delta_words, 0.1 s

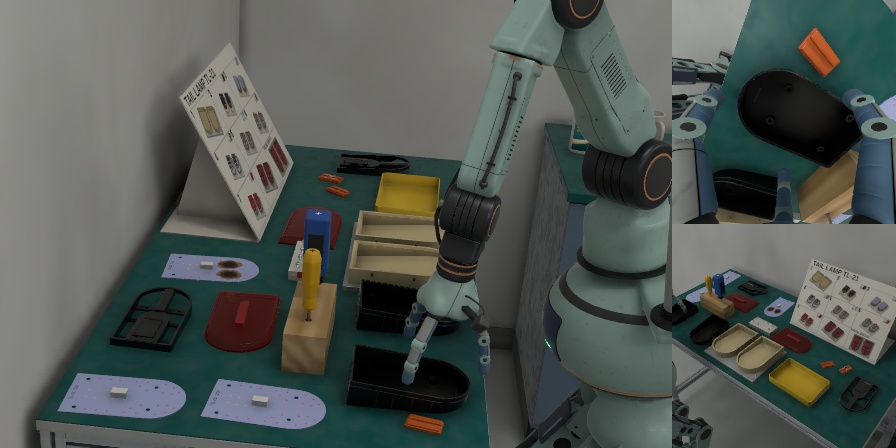R 205 802 1320, -11 99 1, -99 -11 8, 142, tips 0 -79 146, 68 39 147, -68 39 147. Base. Camera 871, 3 40 91, 100 -6 0

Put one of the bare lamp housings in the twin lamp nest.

R near 3 tipaway 0 open 1t500500500i500500500m500500500 B500500500
